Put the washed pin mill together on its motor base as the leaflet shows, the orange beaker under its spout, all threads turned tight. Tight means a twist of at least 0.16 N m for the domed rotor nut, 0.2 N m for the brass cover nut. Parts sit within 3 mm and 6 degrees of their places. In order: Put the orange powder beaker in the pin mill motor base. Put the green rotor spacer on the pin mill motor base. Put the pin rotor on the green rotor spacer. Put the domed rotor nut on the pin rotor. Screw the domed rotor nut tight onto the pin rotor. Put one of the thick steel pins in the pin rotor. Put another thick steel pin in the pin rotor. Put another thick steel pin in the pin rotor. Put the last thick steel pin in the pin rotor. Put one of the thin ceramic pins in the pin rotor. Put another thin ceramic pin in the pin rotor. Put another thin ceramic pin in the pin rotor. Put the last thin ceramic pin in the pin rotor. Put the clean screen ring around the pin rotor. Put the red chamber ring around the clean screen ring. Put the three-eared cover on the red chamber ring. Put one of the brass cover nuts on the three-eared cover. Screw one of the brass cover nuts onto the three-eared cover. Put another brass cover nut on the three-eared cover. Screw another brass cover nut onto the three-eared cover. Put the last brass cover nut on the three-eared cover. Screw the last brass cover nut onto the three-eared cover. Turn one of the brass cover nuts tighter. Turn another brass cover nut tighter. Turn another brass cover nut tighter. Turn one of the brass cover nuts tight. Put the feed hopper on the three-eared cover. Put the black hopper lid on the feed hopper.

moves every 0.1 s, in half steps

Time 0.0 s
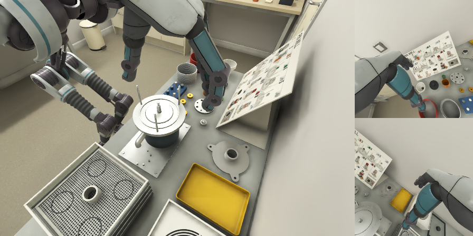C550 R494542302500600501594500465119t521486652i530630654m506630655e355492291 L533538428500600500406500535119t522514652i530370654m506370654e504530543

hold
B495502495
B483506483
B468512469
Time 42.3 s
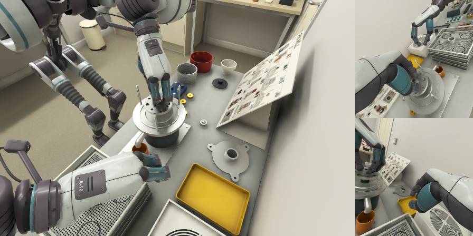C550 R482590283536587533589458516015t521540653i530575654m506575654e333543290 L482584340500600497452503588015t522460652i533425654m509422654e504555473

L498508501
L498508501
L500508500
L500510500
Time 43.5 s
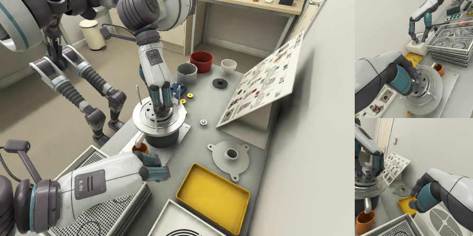C550 R482590283536587533589458516015t521540653i530575654m506575654e333543290 L482590340500600497452503588015t522460652i533425654m509422654e505558473

hold
hold
L498502501500504500500t500490497i499505499m500506498
Lt501500500i500500501m500501500
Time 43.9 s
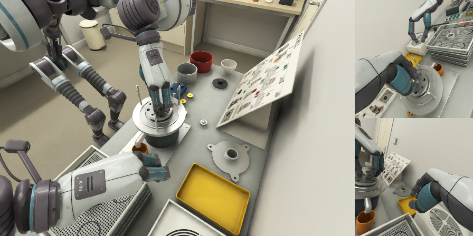C550 R482590283536587533589458516015t521540653i530575654m506575654e333543290 L482590340500600497453503588016t521460653i533425654m509422654e505558473

Lt500501500i500499500m500499500
L500502500500498500500
L500502500500500500500t500500499i500499499m500499499
L500502500500502500500t500501500i500499500m500499500
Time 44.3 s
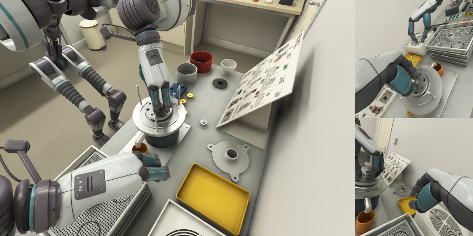C550 R481590283536587533589458516015t521540653i530575654m506575654e333543290 L482590340500600497454503588020t521462652i534423654m509420654e505559473

Lt500503500i500496500m500496500
L500500500500502500500t500504500
Lm500498500
hold
L503498501m500501500
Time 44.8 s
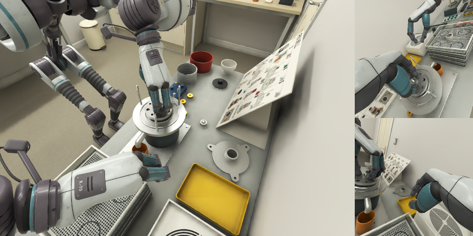C550 R481590283536587533589458516015t521540653i530575654m506575654e333543290 L482590340500600497455503589027t521465652i534419654m509417654e505559474

L503488501
L502476499
L507462497t500500501i500499500
L517456493t500501501
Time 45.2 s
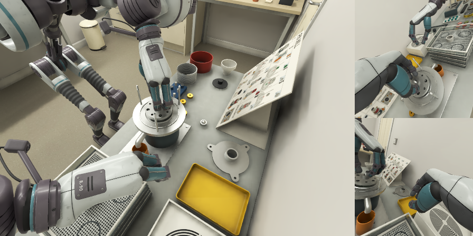C550 R482590283536587533589458516015t521540653i530575654m506575654e333543290 L483586340501600497455503589027t521466652i534419654m509418654e505557473

L528462488500502500500i500498500
L532472484500504500500e498480490
L523486488
L509494496
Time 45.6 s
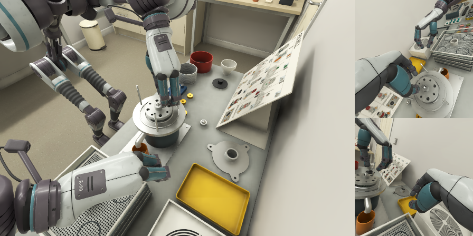C550 R482590283536588533589458516015t521540653i530575654m506575654e333544290 L489580337500600497456503590029t521467653i534417654m509418654e504553472

L500500500
hold
hold
Lt500505501i499493502m500504497
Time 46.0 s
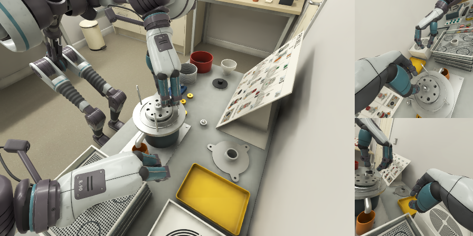C550 R481590283536587533589458516015t521540653i530575654m506575654e333544290 L489579337500600497456503590029t521467653i534417654m509418654e504553472

Lt500519503i497478504m498519483
Lt500535501i494468502m498528460
Lt501537498i492467497m500519454
Lt501528496i493476495m501507465
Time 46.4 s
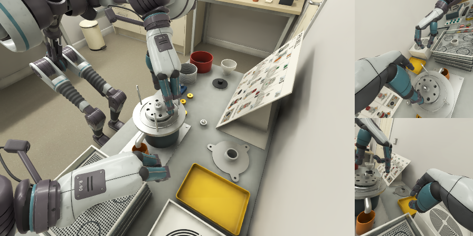C550 R481590283536587533589458516015t521540653i530575654m506575654e333544290 L489580337500600497456503590064t521499655i528384657m507445614e504553472

Li494487496m501501483
Lm501502492
Lm500500494
L501500497t499499500i499502500
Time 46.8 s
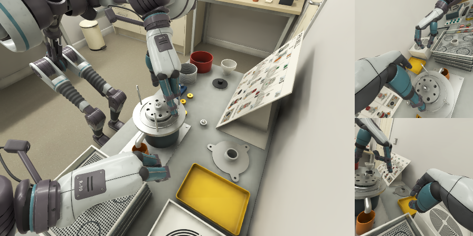C550 R481590283536587533589458516015t521540653i530575654m506575654e333544290 L489580337500600497456503590083t522514652i522373654m508446595e504553472

L513504486t499495501i499504501
L528510469502502499500t500492501i500506500
L549518451502504499500t500491501i500506500
L565526444500508500500t500490500i500508499e489512463
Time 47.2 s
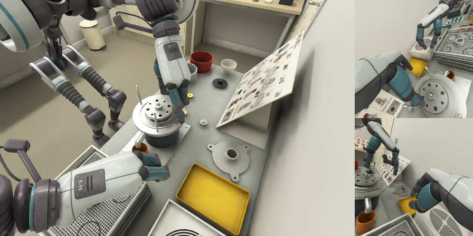C550 R481590283536587533589458516015t521540653i530575654m506575654e333544290 L496582330500600498458502591069t522504653i522383655m508446593e503554467

L583536454500510500500t500490500i500509500e491518473
L592544476499510498500t500489500i500510500e496526491
L586554513499510498500t500490500i500510500e506534519
L578560545499510498500t500489500i500510500e514538548
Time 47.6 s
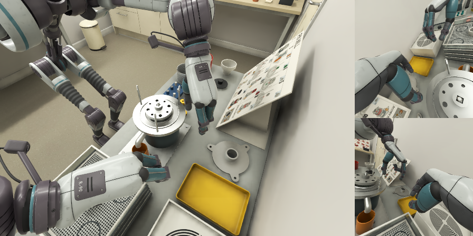C550 R481590283536587533589458516015t521540653i530575654m506575654e333543290 L511590326500600499464501593051t522492653i522395655m508446593e502559464

L562560569500510500500t500489500i500511500e518540568
L545560581500510500500t500490500i500511500e517542582
L533556582500510500500t500490500i501510500e515536583
L524550577500508500500t500491500i500505500
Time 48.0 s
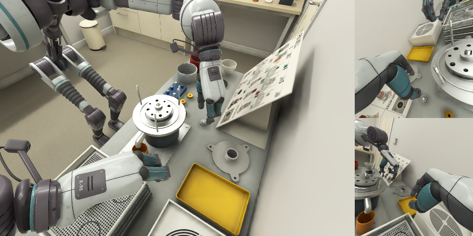C550 R482590283536587533589458516015t521540653i530575654m506575654e333544290 L523604344501600499472501596030t521478653i522409655m508446593e506567480

L516540563t500501500i500503500
L511530545t500494499i501511498m500500498
L506516524t500499500i500502500m501500500
L501506508i500501500
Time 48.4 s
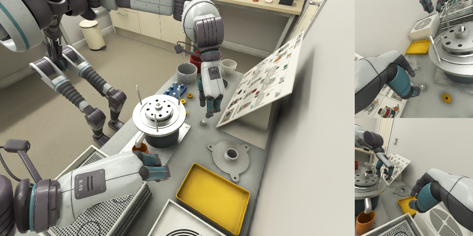C550 R482590284536587533589458516015t521540653i530575654m506575654e333544290 L525610352501600499473502596022t522474653i523416654m508446592e506572491

Lt500499500i499496500m500500501
Li500498500
L500504500
L500518500
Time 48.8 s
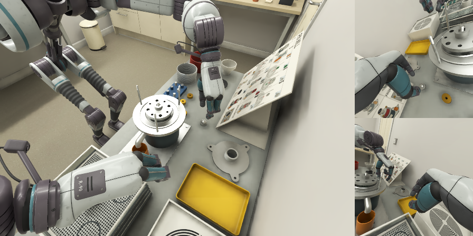C550 R481590283536587533589458516015t521540653i530575654m506575654e333544290 L525610352501600499473501596024t522473653i522412655m509446593e506572490

L500538500
L500554500502498499500
L499560498e496522502
L499552498500498500500e496518502
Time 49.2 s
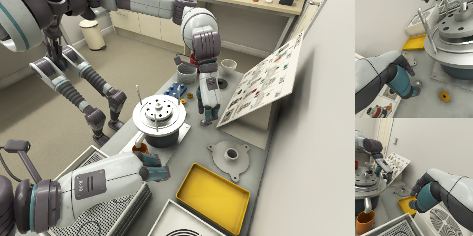C550 R482590283536587533589458516015t521540653i530575654m506575654e333544290 L525621352501600500472500596024t522473653i523412655m509446593e506576490

L500540500
L498530501
L498522501t500499500i500501500
L500510500500502500500t500495500i500505500
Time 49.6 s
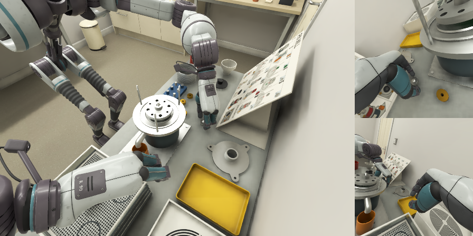C550 R482590283536587533589458516015t521540653i530575654m506575654e333543290 L524627352501600500472501596023t522472653i523412655m509446593e505579491

L500504500500504500500t500492500i501508500
L500500500500504500500t500490500i501510500
Lt500490500i501510500
Lt500499500i500503500
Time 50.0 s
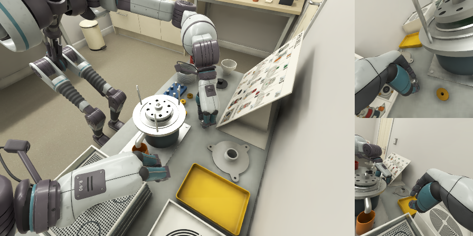C550 R481590283536587533589458516015t521540653i530575654m506575654e333543290 L524627352500600500474500597010t522464653i523421655m509446593e505580491

Lt500497498i500505498m500500497
Lt500493497i501507497m500501496
Lm500500496
Lt500491498i501507498m500500496
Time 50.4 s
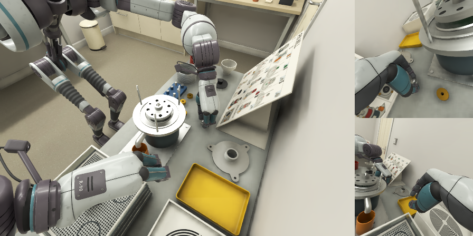C550 R482590283536587533589458516015t521540653i530575654m506575654e333543290 L524627352500600500474500597009t521464652i523422654m509446589e505580491

Lt501492499m500500496
L500496500m500500496
L500486500i501508498m500500496
L499472498
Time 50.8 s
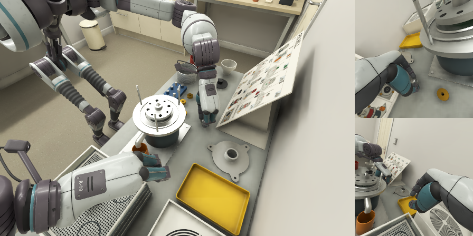C550 R482590283536587533589458516015t521540653i530575654m506575654e333543290 L525625352500600500474500596009t522464653i523422654m509446583e505579491

L497450493m500500496
L492432486500504500500e505464485
L483414475500508500500e504454474
L477406466500510500500m500499498e502452464
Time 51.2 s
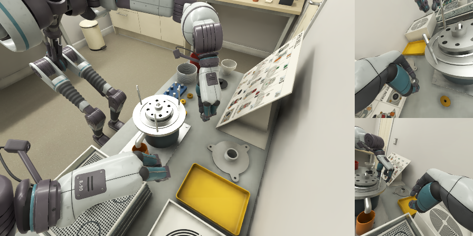C550 R482590283536587533589458516015t521540653i530575654m506575654e333543290 L523613349501600499476501597009t522464653i523422654m509446580e506573488

L469404459500510500500e499452452
L465406458500512500500e497452451
L457406460500512500500e495454452
L452408464500512500500e494454455
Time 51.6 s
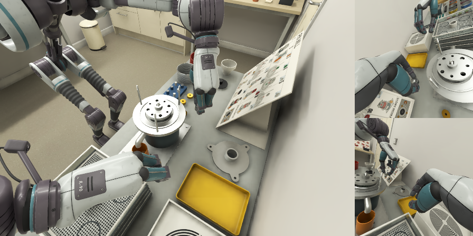C550 R482590283536587533589458516015t521540653i530575654m506575654e333543290 L514590340501600499486501599010t522464653i523422654m509445579e505563478

L442414470500512500500e493456457
L432420477500512500500e493458468
L419434489500512500500e495466483
L410450503501512502500e497476488
